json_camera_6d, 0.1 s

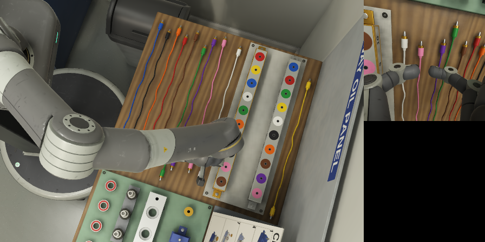R 34 108 1372, -24 25 94, -94 -29 -16, 14, tips 0 -20 158, 30 122 159, 0 17 160, -30 122 159. Base. Camera 1408, 0 -23 -97
{"arm": {"position": [0.034, 0.108, 1.372], "rotation": [-0.234, 0.925, -0.300, -0.943, -0.291, -0.160], "gripper": 0.014, "thumb": [0.000, -0.020, 0.158], "index": [0.030, 0.122, 0.159], "middle": [0.000, 0.017, 0.160], "ring": [-0.030, 0.122, 0.159]}, "base": [0.000, 0.000, 0.000]}

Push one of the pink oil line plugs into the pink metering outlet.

{"arm": {"position": [0.031, 0.113, 1.397], "rotation": [-0.118, 0.945, -0.304, -0.966, -0.180, -0.186], "gripper": 0.014, "thumb": [0.000, -0.020, 0.158], "index": [0.030, 0.125, 0.157], "middle": [0.000, 0.018, 0.160], "ring": [-0.030, 0.125, 0.157]}, "base": [0.000, 0.000, 0.000]}
